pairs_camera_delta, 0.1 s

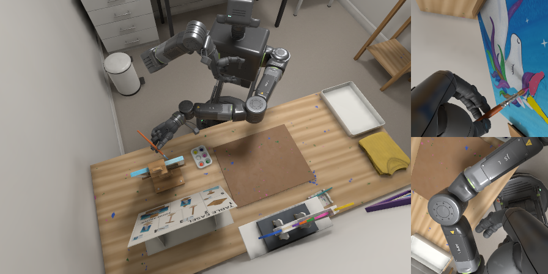R 123 -262 882, 95 1 32, -27 57 77, 72, tips 15 3 124, 24 90 126, 6 90 125, -10 41 66, -21 40 59. L -196 45 918, -21 58 -79, 76 -41 -50, 4, tips 15 -36 124, 24 -56 126, 6 -55 125, -10 -43 56, -22 -42 51. Base. Camera 1145, -1 -43 -90

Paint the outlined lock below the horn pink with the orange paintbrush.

R: position x=+0 y=+0 z=+0 grip=+1 thumb thumb_x=+0 thumb_y=-1 thumb_z=+0 index index_x=+0 index_y=+0 index_z=+0 middle middle_x=+0 middle_y=+0 middle_z=+0 little little_x=+0 little_y=+0 little_z=+0 | L: position x=+0 y=+2 z=-7 grip=-4 thumb thumb_x=+0 thumb_y=-9 thumb_z=-3 index index_x=-1 index_y=+4 index_z=-1 middle middle_x=+0 middle_y=+5 middle_z=-2 ring ring_x=+0 ring_y=+0 ring_z=+0 little little_x=+0 little_y=+0 little_z=+0 | base forward=+0 left=+0 turn_left=+0.0
